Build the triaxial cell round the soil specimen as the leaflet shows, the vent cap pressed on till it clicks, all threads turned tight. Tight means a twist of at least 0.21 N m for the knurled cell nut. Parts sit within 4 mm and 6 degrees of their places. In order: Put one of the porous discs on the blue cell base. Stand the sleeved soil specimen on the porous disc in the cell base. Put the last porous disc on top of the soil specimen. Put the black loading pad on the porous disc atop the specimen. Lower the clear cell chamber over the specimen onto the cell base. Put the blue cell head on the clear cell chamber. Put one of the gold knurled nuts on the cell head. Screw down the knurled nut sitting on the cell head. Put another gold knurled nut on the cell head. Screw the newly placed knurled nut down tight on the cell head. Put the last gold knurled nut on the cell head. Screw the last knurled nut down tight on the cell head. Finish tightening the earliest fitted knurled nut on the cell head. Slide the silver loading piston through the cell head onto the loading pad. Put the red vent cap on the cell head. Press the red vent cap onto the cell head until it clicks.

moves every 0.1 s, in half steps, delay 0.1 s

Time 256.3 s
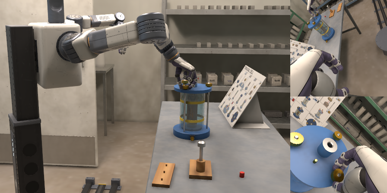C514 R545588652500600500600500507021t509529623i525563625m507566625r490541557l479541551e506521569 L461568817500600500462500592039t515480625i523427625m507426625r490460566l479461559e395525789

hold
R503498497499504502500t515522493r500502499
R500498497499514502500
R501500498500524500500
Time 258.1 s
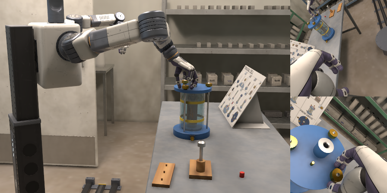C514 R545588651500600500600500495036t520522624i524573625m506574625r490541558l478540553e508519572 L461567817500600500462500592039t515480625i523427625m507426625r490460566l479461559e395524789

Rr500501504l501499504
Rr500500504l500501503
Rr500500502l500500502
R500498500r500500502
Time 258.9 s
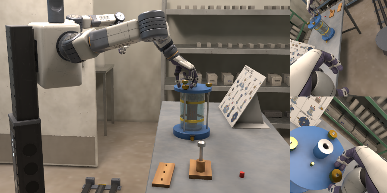C514 R545587652500600500600500496039t516520624i523574625m506574625r490540565l478539560e508519572 L461568817500600500462500592039t515480625i523427625m507426625r490460566l479461559e395524789

R546442522500498500500t500499500e501474521
R576448536500496500500e510476542
R593452547500494500500e515478555
R598464548500494500500e520488562
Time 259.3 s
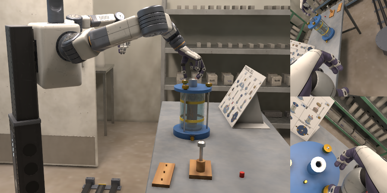C514 R555576656500600500600500497041t515519624i523575625m506575625r490540566l478539560e508515575 L461567817500600500462500592039t515480625i523427625m507426625r490460566l479461559e395525789

R601476550500494500500e522496569
R584500539e521506560
R554528525500496497500
R527538511
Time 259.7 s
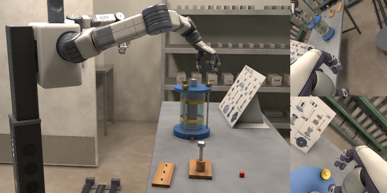C514 R572572664499600500600501500041t515519624i523575625m506576625r490540566l478539560e512514588 L461568817500600500462500592039t515480625i523427625m507426625r490460566l479461559e395524789

R509528502
hold
hold
hold
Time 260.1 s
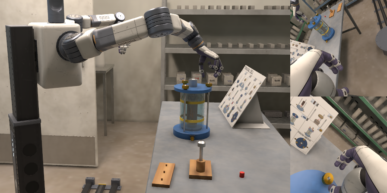C514 R574577665500600500600500501041t515519624i523575625m506576625r490540566l478539560e513516590 L461567817500600500462500592039t515480625i523427625m507426625r490460566l479461559e395524789

R499514502t500501500i500501500
R499528502502502501500t500505499i500499500m500498499r500500499l501500499
R500540500t500501500i500501500m500499500r500501500l501500500
R500540500t500504500i500498500m500498500r500500499l500500499
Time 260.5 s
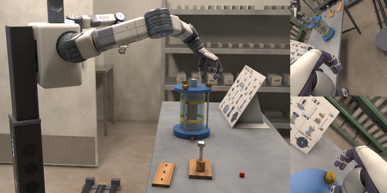C514 R574580665500600500600500501038t515521624i523575625m506575625r490540566l479539559e513517590 L461568817500600500462500592039t515480625i523427625m507426625r490460566l479461559e395524789

R500540500i500497501m500496501r500500501l500501500
R499536502
R500524500t500503500i500496500m500495500l500500501
R500510500i500494500m500494500
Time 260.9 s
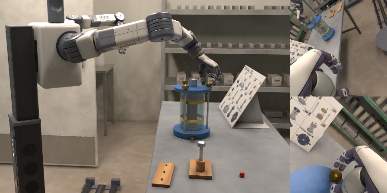C514 R574587665500600500600500501033t515524624i523572626m506571626r490540566l479539559e514521590 L461568817500600500462500592039t515480625i523427625m507426625r490460566l479461559e395524789

Rt500503501i500494500m500494500
Rt500503500i500495500m500495500
Rt500504500i500494499m500500499
Rt500502499i500498499m500498499
Rt500506499i500497499m500495498r500500499l500500499
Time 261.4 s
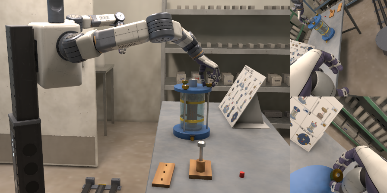C514 R574588665500600500600500501025t515527625i524566626m506567626r490540566l478539560e515521591 L461568817500600500462500592039t515480625i523427625m507426625r490460566l479461559e395524789

Rt500508498i499496499m500493498r500500497l501500497
R498500499m500494498
R498500499500508500500r500500497l501501497e499492507
R498500499500522500500t501507498r500500497l501500497e501488521
R500500500500552500500t501508498i500495499r500500497
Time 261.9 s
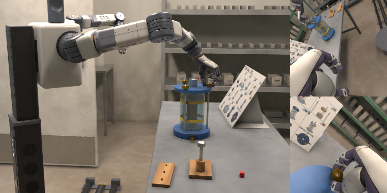C514 R574588665500600501600500498023t515528624i523566625m507566625r490540563l479539556e515521591 L461568817500600500462500592039t515480625i523427625m507426625r490460566l479461559e395524789

R500500500500586500500t501509498m499494498r500500497l500500498
R500500500500612500500t500508499r500500497l500500498e510502606
R500500500499624502500t500507499i499496499m500495499l500501498
R500500500499626502500r500501498l500501498
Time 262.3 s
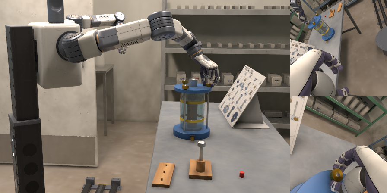C514 R574588665500600501588501453023t515527624i524565625m506566625r491540560l479539554e516520603 L461567817500600500462500592039t515480625i523427625m507426625r490460566l479461559e395524789

R500500500499626502500t501508498e495540624
R498500499498612499500
R497500500498592499500t503509498r499501499l500501499
R498500499498562499500t504510498i499496499m499494498
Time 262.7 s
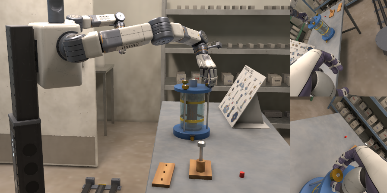C514 R574588665500600501521501402023t513527624i524565625m507566626r491541558l479540552e516526625 L461568817500600500462500592039t515480625i523427625m507426625r490460566l479461559e395525789

R500500500t504508498m499495498
R500500500500508500500t505509498i499495499r500501499
Rt505510498m500494498
Rt505511497i498493498r500501499
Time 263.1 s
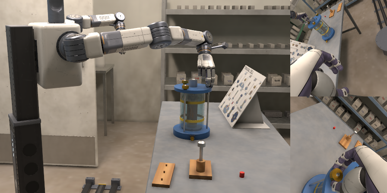C514 R574588665501600500502500400022t514528624i524565626m506566626r490542557l478541551e514531634 L461568817500600500462500592039t515480625i523427625m507426625r490460566l479461559e395525789

Rt504508498i499495498m500495498
R500500500500498500500t501503500i499498500m500499500
R500500500500490500500t500499500i500501500m500501500
R500500500500468500500t500497500i500504500m500503500r500499500
R500500500500442500500t500495500i500505500m500505500e509462441
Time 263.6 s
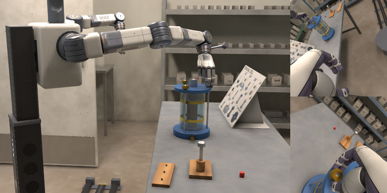C514 R574588665501600500503500400023t513527624i524566626m506566626r490542556l478541551e514530633 L461568817500600500462500592039t515480625i523427625m507426625r490460566l479461559e395525789

R501500498500416500500t501495500i500506500m500506500r500499504l500500503
R500500497500400500500t501497500i499503500r500499504l500499503
R500500497500392500500m500501500r500501505l500499504
R500500500500390500500t501500500r500499505l501498504e498470393
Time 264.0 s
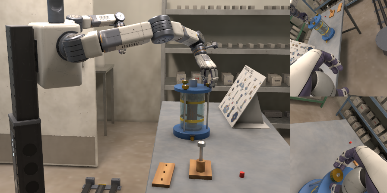C514 R574588665500600500549500413035t514522624i524572626m506572626r490541559l478541553e516523619 L461568817500600500462500592039t515480625i523427625m507426625r490460566l479461559e395525789

R500500500500390500500i500499500r500499505l500500503
R499500502500390500500l500500502
R499500502502390501500r500500502l500500502e489504396
R500500500502390501500l501499502
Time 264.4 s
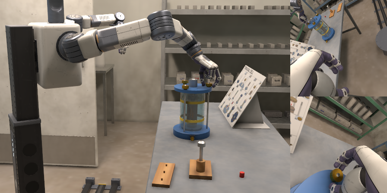C514 R574588665500600500594500467034t515522624i524571626m506572626r490540565l478540557e516520600 L461568817500600500462500592039t515480625i523427625m507426625r490460566l479461559e395525789

R501500498500392500500
R501500498501396498500t500504500i500495500m500494499e488524432
R501500498501420498500t500505500
R503500500503450500500i500494500m500494500
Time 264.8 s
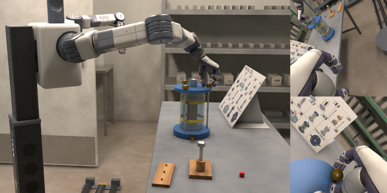C514 R574588665500600499593500536033t515523624i524570626m506571626r490540566l479539559e513523584 L461567817500600500462500592039t515480625i523427625m507426625r490460566l479461559e395525789

R502500501502474501500t500504500i500494500m500495500
R502500501500488500500t500500499i500499500m500499500
Rt501509498i499497499m500497498r500500499l500500499
R500500500500502500500t501517495i499493497m500494497r500500497l500500498
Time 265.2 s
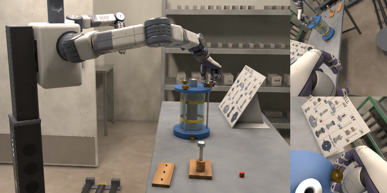C514 R574588665500600500582500558024t515525624i524565626m506565626r490540566l479539559e513525580 L461568817500600500462500592039t515480625i523427625m507426625r490460566l479461559e395524789

R500500500502524501500t502523493i499490497m499491496l501500497
R500500500500548500500r500500497
R500498500500546500500t502522493i498490497m499490496r500500497l501501497
Rt504521494r500500497
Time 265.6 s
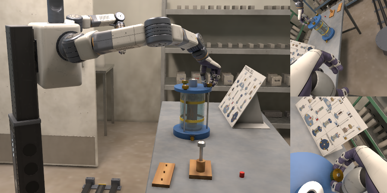C514 R574588665500600500588500547021t513528624i524564625m506565625r490540563l479539557e513524582 L461567817500600500462500592039t515480625i523427625m507426625r490460566l479461559e395524789

Rt506521494m500489496r500500497l500500498
Rr500500497l500500498
hold
R501500498500512500500e501490511
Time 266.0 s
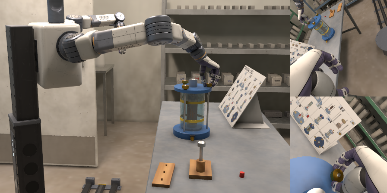C514 R574588665500600500593500537021t512528624i524564625m506565625r491540560l479540554e513523583 L461568817500600500462500592039t515480625i523427625m507426625r490460566l479461559e395524789

R501500498500536500500t506522493r500501498l500501498
R501500498500546500500
R500500500500534500500
Rt508522493r499501499l500501499
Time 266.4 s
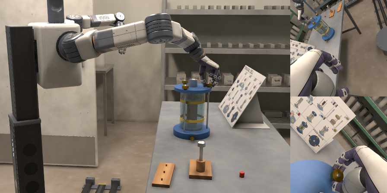C514 R574588665500600500598500521021t512528624i524564625m506565625r491541557l479541552e514522586 L461568817500600500462500592039t515480625i523427625m507426625r490460566l479461559e395525789

hold
hold
R501500498499526502500t509522493i498490497r500502499
R501500498499548502500
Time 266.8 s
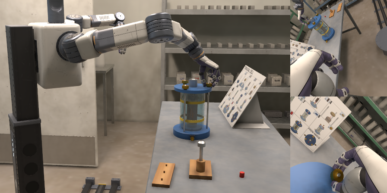C514 R574588665500600501599500516021t512528624i524564625m506566625r490541556l478542551e514521587 L461568817500600500462500592039t515480625i523427625m507426625r490460566l479461559e395525789

R501500498498544499500
R500500497498522499500
hold
R499500494
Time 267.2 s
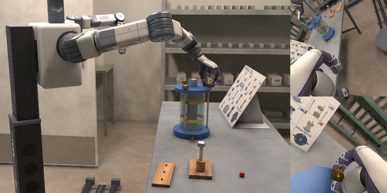C514 R574588666500600500600500493021t516528624i524562625m506566625r490543556l478542551e515521593 L461568817500600500462500592039t515480625i523427625m507426625r490460566l479461559e395525789

hold
R499500494500514500500e500492513
R499500494500538500500
R499500494500546500500t504521493i498492497m499487495
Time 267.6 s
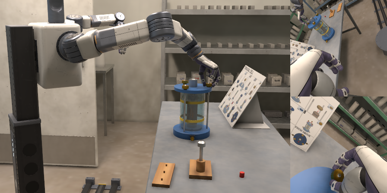C514 R574588666500600500600500491021t516528624i524563625m506566625r490543556l478542551e515520594 L461568817500600500462500592039t515480625i523427625m507426625r490460566l479461559e395525789

R499500494500532500500
hold
hold
R499500494499502502500
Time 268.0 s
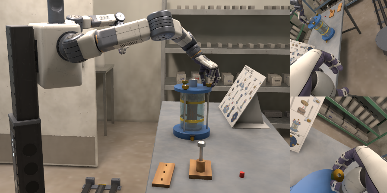C514 R574588666501600500596499471021t515529624i524563625m506566625r490543556l478542551e515520598 L461568817500600500462500592039t515480625i523427625m507426625r490460566l479461559e395525789

hold
hold
R498500496500516500500
R498500496500528500500
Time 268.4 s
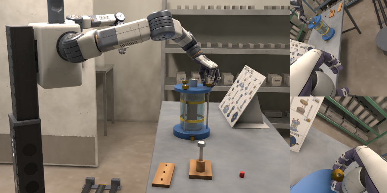C514 R574588666500600500596500471021t515528624i524563625m506566625r490543556l478542551e515520599 L461568817500600500462500592039t515480625i523427625m507426625r490460566l479461559e395525789

R500500497500526500500
hold
hold
hold
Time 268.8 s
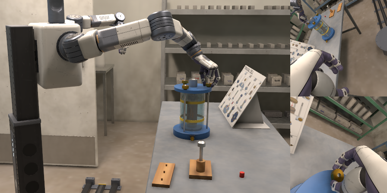C514 R574588666501600500591499458021t514528624i524563625m506566625r490543556l478542551e516520602 L461568817500600500462500592039t515480625i523427625m507426625r490460566l479461559e395525789

R498500496499510502500
R498500496499520502500e499494520
R498500496499518502500
R497500495500510500500
